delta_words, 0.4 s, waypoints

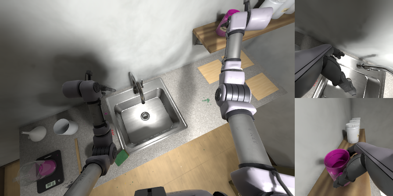R 465 425 616, -27 73 63, 92 0 40, 84, tips 15 -1 126, 25 98 126, 5 97 125, -15 96 122, -38 93 107. L -231 607 292, 70 69 20, 70 -60 -39, 96, tips 15 12 123, 26 -105 124, 5 -106 125, -16 -106 122, -40 -102 103. Base. Head -7 69. Camera 905, 0 93 36, 100 0 0

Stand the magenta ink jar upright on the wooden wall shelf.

R right 17 up 45 near 39 tipaway 0 open 12t500491498i501508498m500510500r499510500l498509496 L right 0t500500500i500500500m500500500
